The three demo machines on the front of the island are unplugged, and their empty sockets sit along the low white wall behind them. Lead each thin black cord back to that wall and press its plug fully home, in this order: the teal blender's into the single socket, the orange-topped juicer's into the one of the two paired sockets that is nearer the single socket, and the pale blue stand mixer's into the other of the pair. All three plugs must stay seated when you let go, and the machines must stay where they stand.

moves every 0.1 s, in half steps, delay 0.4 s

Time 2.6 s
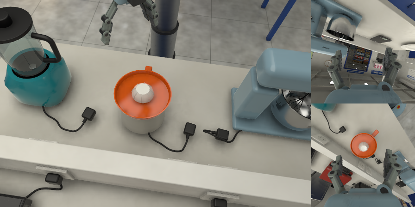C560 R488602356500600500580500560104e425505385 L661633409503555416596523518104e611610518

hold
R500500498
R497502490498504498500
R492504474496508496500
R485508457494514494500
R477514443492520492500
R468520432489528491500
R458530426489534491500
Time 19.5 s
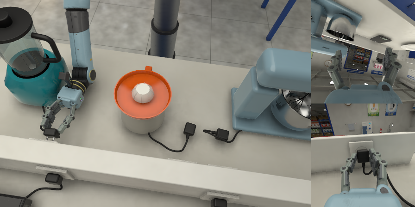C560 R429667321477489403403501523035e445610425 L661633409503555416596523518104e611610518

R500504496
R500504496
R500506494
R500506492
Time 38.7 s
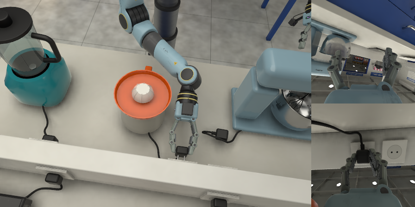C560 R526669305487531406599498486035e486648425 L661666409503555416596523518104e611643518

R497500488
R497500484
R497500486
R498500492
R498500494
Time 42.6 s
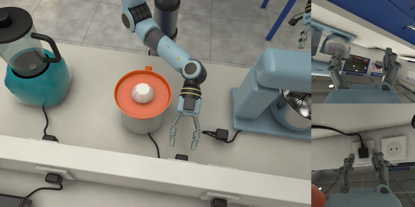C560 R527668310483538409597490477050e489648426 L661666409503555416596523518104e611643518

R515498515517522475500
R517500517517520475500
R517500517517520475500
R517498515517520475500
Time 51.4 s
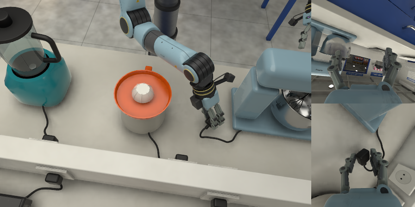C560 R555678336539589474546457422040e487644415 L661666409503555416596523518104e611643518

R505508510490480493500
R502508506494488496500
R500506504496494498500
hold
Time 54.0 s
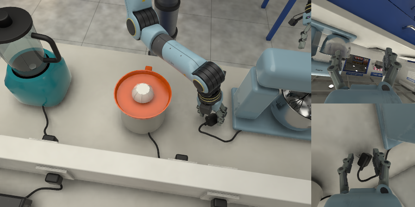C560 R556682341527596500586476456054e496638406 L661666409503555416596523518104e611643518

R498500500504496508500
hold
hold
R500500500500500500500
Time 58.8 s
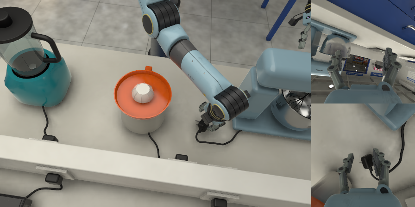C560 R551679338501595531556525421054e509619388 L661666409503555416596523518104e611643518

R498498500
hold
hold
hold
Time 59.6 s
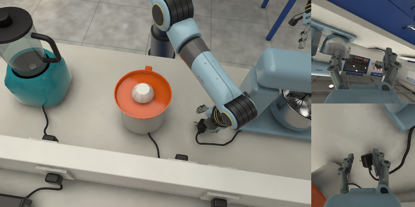C560 R549678337492592538565534432054e515606382 L661666409503555416596523518104e611643518

R501472490503464486500
R500490498508432473500
R500500500510416465500
R500498500508414465500
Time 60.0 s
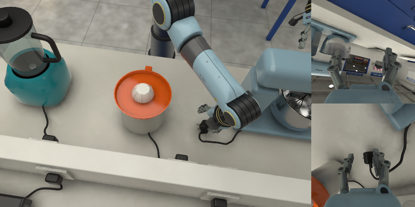C560 R550674335492592538565534432054e515604381 L661666409503555416596523518104e611643518

R498498500508414465500
R500500502508414465500
R500500500510416465500
R498500500510416465500
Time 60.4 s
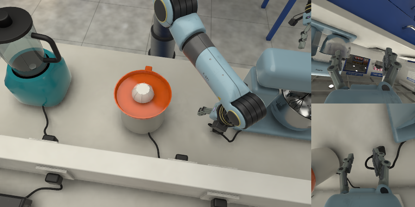C560 R550670334492592538592522467054e516600380 L661666409503555416596523518104e611643518

R500498500508414465500
R498500502506418470500
R500500498499444488500
R500502494490472507500
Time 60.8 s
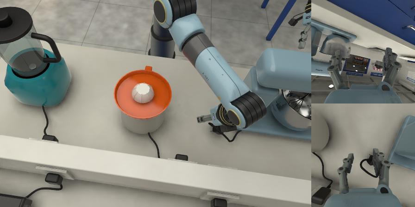C560 R550671334491592538595497530054e516601380 L661666409503555416596523518104e611643518

R500502492485484517500
R500502492483488519500
R500502492485488517500
R498502494487490513500
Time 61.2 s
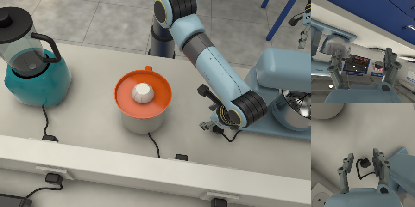C560 R550671334489593535563480575054e516602381 L661666409503555416596523518104e611643518

hold
hold
hold
R500500500500500502500
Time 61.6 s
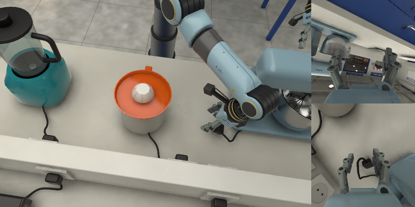C560 R550671332474594523556495582054e521600383 L661666409503555416596523518104e611643518

hold
hold
hold
hold
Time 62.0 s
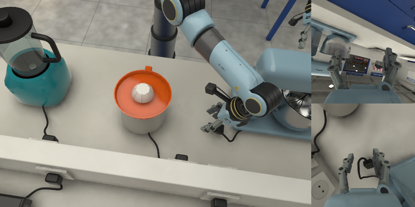C560 R550671331471594520555500584054e522602384 L661666409503555416596523518104e611643518

hold
R500484500498500498500
R500468498498500496500
R502466492495500490500
R505472484493502482500
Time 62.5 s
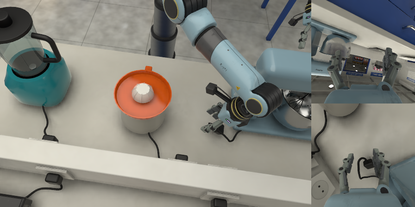C560 R550671331470593520555500584054e522600384 L661666409503555416596523518104e611643518

R505482476491502477500
R504488472488502473500
R504492474486502475500
R507494480489508479500
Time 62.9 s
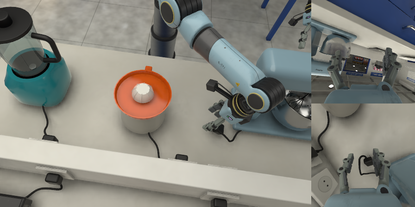C560 R550666330473595517555500584054e520606386 L661666409503555416596523518104e611643518

R503496488491542488500
R502498496494580500500
R500498498496596506500
R500498500498600506500
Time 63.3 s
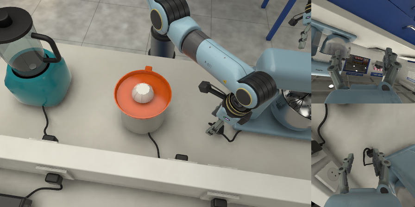C560 R551663325491599509556497583054e513614387 L661666409503555416596523518104e611643518

R498500500496600506500
R498500500496600506500
R500500502498598506500
R500498502498598506500
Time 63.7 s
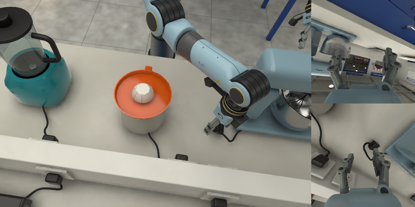C560 R552663323497600506588499547054e511615387 L661666409503555416596523518104e611643518

R500498500496600506500
R498498500496600506500
R498500502496600506500
R500500500496600508500
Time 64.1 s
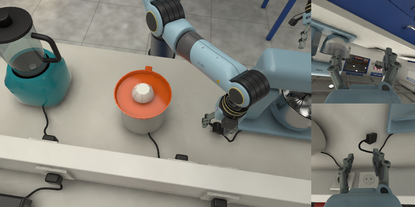C560 R552663323498600506597504475054e511615387 L661666409503555416596523518104e611643518

R500500500498598506500
R502498502498592506500
R515502509498558504500
R531504518
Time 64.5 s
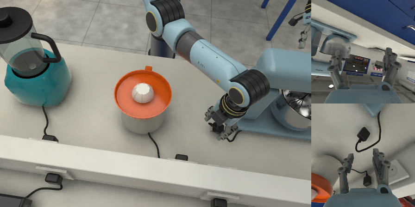C560 R552663323498600506553506415054e511616387 L661666409503555416596523518104e611643518

R539506524
R540506526500500500500
R531504520
R523502513
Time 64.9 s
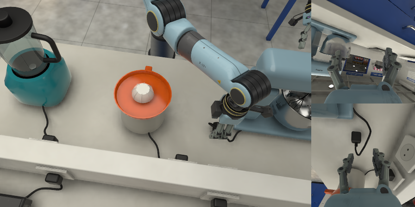C560 R553663324497600507494506400054e512615387 L661666409503555416596523518104e611643518

R512502507
hold
hold
hold
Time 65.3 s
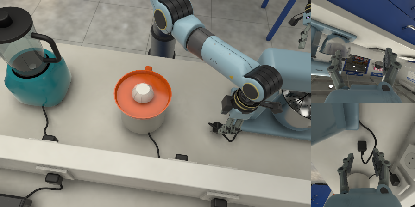C560 R561665328497600507492506400054e517615390 L661666409503555416596523518104e611643518

hold
hold
R502502502498500500489
R506508504496500502500
R514514503494500502500
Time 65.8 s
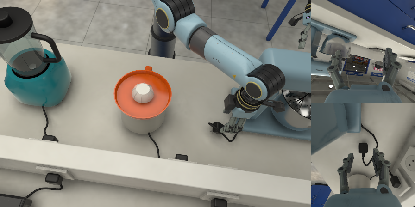C560 R563665329497600507492506400054e518614390 L661666409503555416596523518104e611643518

R518520503492500504500
R518524503492500504500
R514530503
R510534501496500500500
R506538502
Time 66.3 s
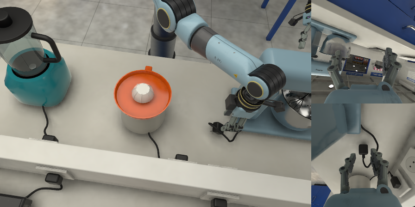C560 R564667329496600504492504400043e519614391 L661666409503555416596523518104e611643518

R500536500
R494532500
R490526501
R486520501
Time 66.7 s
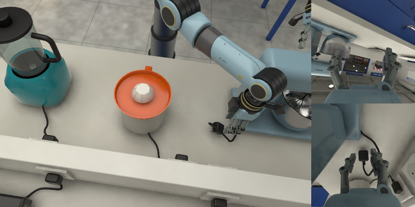C560 R568674330493600500492500400043e522613392 L661666409503555416596523518104e611643518

R484512501
R484508501
R488504501
R492502500
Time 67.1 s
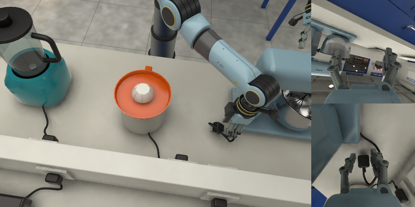C560 R567681330493600500492500400043e522614392 L661666409503555416596523518104e611643518

hold
hold
hold
hold
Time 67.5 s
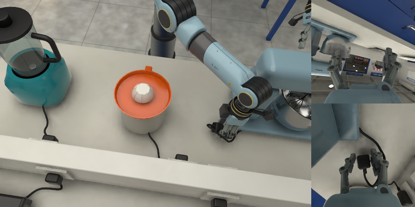C560 R564683330494600500492499400043e519617393 L661666409503555416596523518104e611643518

hold
R500500500500500500496
R500502500
R500504500502500500500
R500506502
R498506500502500500500
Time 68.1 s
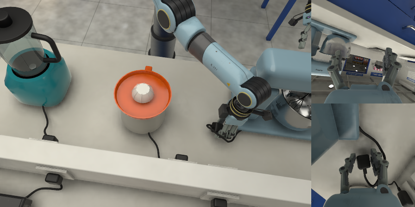C560 R563683330494600500492499400043e519617393 L661666409503555416596523518104e611643518

R498506500502500500500
R500504500502500500500
R500504500502500500497
R500502500502500500500
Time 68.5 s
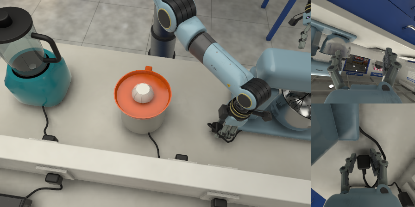C560 R564684330494600501492500400039e519616393 L661666409503555416596523518104e611643518

R498504500502500500500
hold
hold
hold
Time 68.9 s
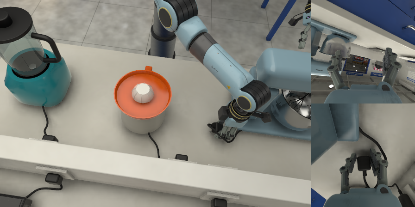C560 R564685330494600503492502400038e520614392 L661666409503555416596523518104e611643518

hold
hold
R500500500500500500490
R500500500500500500490
R500500500500500500490
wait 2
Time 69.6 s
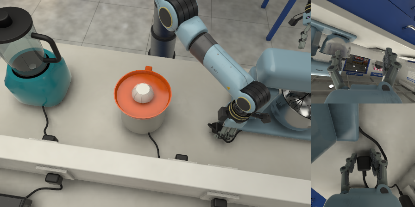C560 R563686330494600503492503400037e520613391 L661666409503555416596523518104e611643518

hold
hold
hold
hold
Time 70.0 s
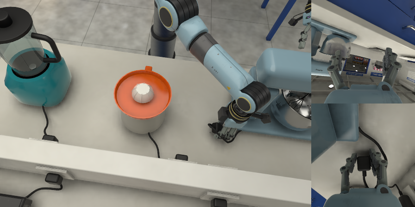C560 R563686330493600503492503400036e520613391 L661666409503555416596523518104e611643518

hold
R500492500502498498500
R498484500502496498500
R496480496502490498500
R494480492506482496500
R491486488508474492500
R487490487508468492500
R485494487508466492500
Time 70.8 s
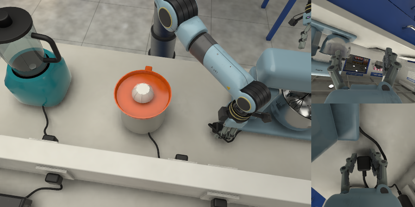C560 R563684330494600504494503400036e520614391 L661666409503555416596523518104e611643518

R487496489508466492500
R487498491508464492500
R488496493506464492500
R488496495504464494500
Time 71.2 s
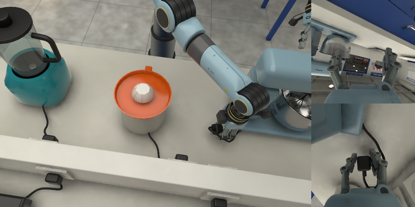C560 R562682328498600508513508401036e518612388 L661666409503555416596523518104e611643518

R486498497504464494500
R486498497504464496500
R486500499504464496500
R488498501504464496500
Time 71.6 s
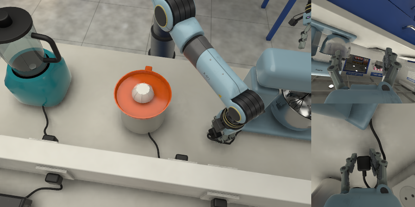C560 R559681326502599513540511409036e516608385 L661666409503555416596523518104e611643518

R488498501504464498500
R488500501502462500500
R486500501502462500500
R486500501500464500500
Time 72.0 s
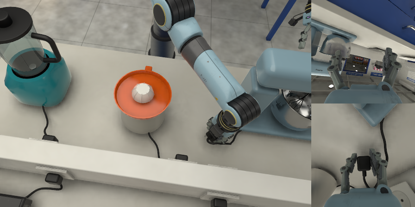C560 R556681325501599516563512424036e516606383 L661666409503555416596523518104e611643518

R486498501500464502500
R486500503500462504500
R488498501500462504500
R486500501500464504500
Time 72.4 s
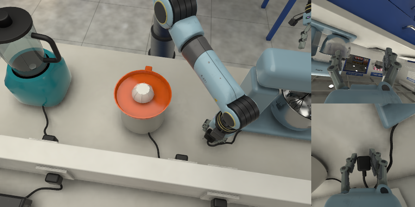C560 R554682326497598518582512445036e516603381 L661666409503555416596523518104e611643518

R484498499500464504500
R484498497500462506500
R486498497500462508500
R486498497498464508500
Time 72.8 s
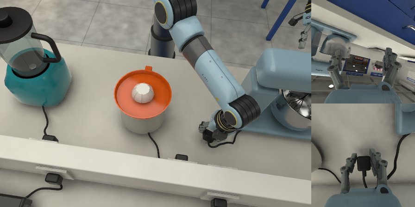C560 R551682326490598517594514470036e517604382 L661666409503555416596523518104e611643518

R486498497498464508500
R484498497499464510500
R486496495499464510500
R488498495499464510500
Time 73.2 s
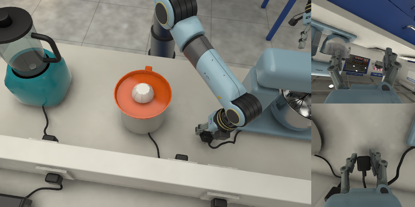C560 R548682325482597514598518497036e517605383 L661666409503555416596523518104e611643518

R488496493499464510500
R486496493499464512500
R485498491499464512500
R485498491499464512500
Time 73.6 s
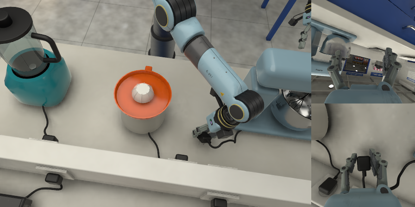C560 R544681324473596506594525523036e517609386 L661666409503555416596523518104e611643518

R487498491499464512500
R487498491499464512500
R487498491499464512500
R487498489497464514500
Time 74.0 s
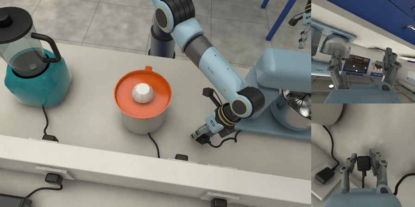C560 R542681322464593497582533547036e517613388 L661666409503555416596523518104e611643518

R489498489497464514500
R489498489499466514500
R489498489499466514500
R491498488497464516500
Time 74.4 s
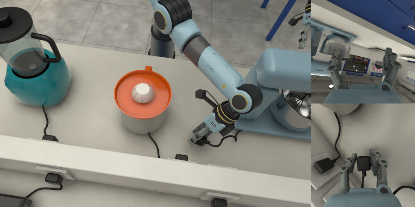C560 R539680320459590486563539567036e516618392 L661666409503555416596523518104e611643518

R491498488497464516500
R493498490499466516500
R493496490499468518500
R495496488497466518500
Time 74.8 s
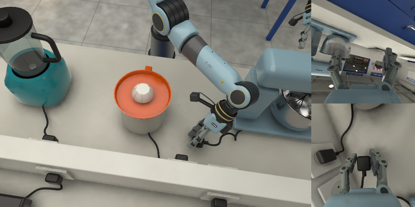C560 R536680317454585474540545580036e515622396 L661666409503555416596523518104e611643518

R495496488497466518500
R497496490497468520500
R500496492499468520500
R504496492499468520500
